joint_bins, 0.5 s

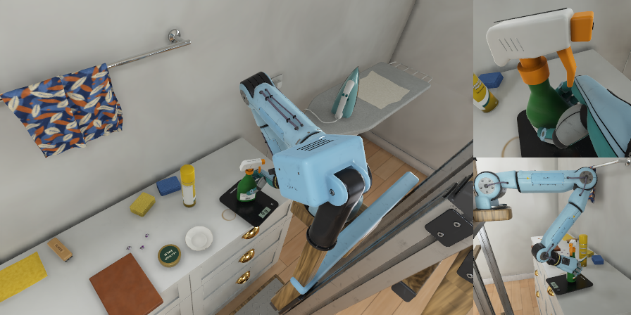R joints 12 84 -18 135 -33 -97 55, 548 -126 101, 35 62 -71, 87 -50 0, 45, tips 15 17 124, 20 77 125, 4 77 125, -13 76 122, -27 73 109. Torso joints 872. Camera -37 527 1137, 51 -50 -70, -65 -76 6

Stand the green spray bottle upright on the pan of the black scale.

129 130 129 126 128 128 127 129 127 108 132 128 138 130 128 135 129 128 131 129 128 129 128 128
